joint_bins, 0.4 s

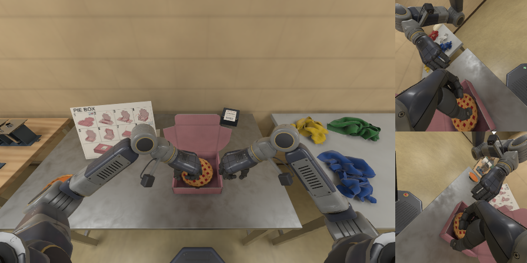R joints 57 48 -68 112 83 -95 -48, 366 -124 219, 5 1 -100, -6 100 1, 20, tips 14 7 125, 20 38 100, 5 46 107, -11 48 110, -27 61 108. L joints 42 56 -76 112 79 -80 -32, 364 29 219, 5 -1 -100, 5 100 -1, 21, tips 15 -7 124, 20 -38 100, 5 -46 107, -11 -48 110, -26 -61 108. Torso joints 649. Base. Head 0 45. Camera 114 -1 713, 71 0 -71, 0 -100 0

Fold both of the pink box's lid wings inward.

109 145 147 90 140 134 58 123 128 129 128 128 139 133 128 132 130 128 131 129 128 128 128 149 136 148 95 159 114 27 123 128 127 128 128 118 134 128 124 130 128 125 129 128 128 128 128 128 128 128 128 128
